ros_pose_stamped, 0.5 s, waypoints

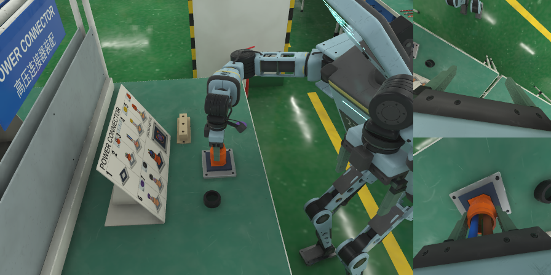R 526 -251 67, 0 0 -100, 49 87 0, 57. L 431 257 374, 0 0 -100, 0 100 0, 110. Base. Camera 866 545 898, -26 -70 -66, -92 38 -3
right_pose: {position: {x: 0.5260, y: -0.2506, z: 0.0670}, orientation: {x: 0.254, y: 0.967, z: -0.001, w: 0.001}}
right_gripper: {position: 0.0570}
left_pose: {position: {x: 0.4306, y: 0.2565, z: 0.3743}, orientation: {x: 0.000, y: 1.000, z: -0.001, w: 0.000}}
left_gripper: {position: 0.1100}
base: {forward: 0.0000, left: 0.0000, turn_left: 0.000}

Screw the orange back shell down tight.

right_pose: {position: {x: 0.5264, y: -0.2507, z: 0.0670}, orientation: {x: 0.713, y: 0.701, z: -0.001, w: 0.002}}
right_gripper: {position: 0.0510}
left_pose: {position: {x: 0.4305, y: 0.2565, z: 0.3744}, orientation: {x: 0.000, y: 1.000, z: -0.001, w: 0.000}}
base: {forward: -0.0001, left: 0.0000, turn_left: 0.000}
